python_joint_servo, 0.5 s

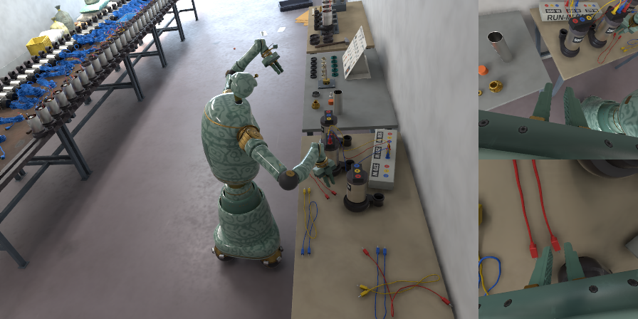R joints 63 75 -65 123 89 -107 -21, 446 -404 56, 21 -28 -94, 96 26 14, 20. L joints 86 79 -32 107 155 -110 16, 450 338 388, 37 -59 -72, -84 -54 1, 19. Torso joints 244. Base. Camera -147 -1770 1428, 8 79 -61, 96 -23 -17
right.servo_j([1.100, 1.307, -1.130, 2.154, 1.553, -1.875, -0.371])
right.gripper.move(0.020)
left.servo_j([1.492, 1.377, -0.554, 1.869, 2.703, -1.913, 0.273])
left.gripper.move(0.019)
torso.move(0.244)
base.move(0.000, 0.000, 0.000)

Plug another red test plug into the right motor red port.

right.servo_j([1.084, 1.202, -1.234, 2.185, 1.410, -2.176, -0.114])
